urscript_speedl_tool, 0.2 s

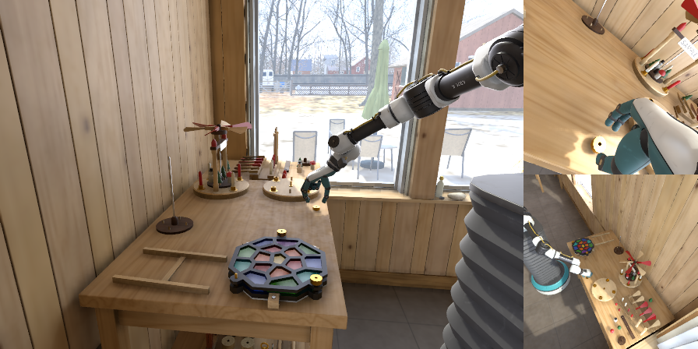R 204 444 1152, 0 100 0, -97 0 23, 44, tips 15 17 124, 24 76 126, 6 76 125, -9 40 66, -21 39 59. Base. Camera 489, 0 29 96, 100 0 0

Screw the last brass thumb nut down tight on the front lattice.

speedl(in_tool([-0.005, -0.005, 0.079, 0.00, 0.00, 0.00]), a=5)
rq_move(165)
set_thumb([-0.001, 0.022, 0.001])
set_index([0.000, -0.030, 0.000])
set_middle([-0.001, -0.026, -0.001])
set_ring([0.000, 0.000, 0.000])
set_little([0.000, 0.000, 0.000])
set_base([0.000, 0.000, 0.00])
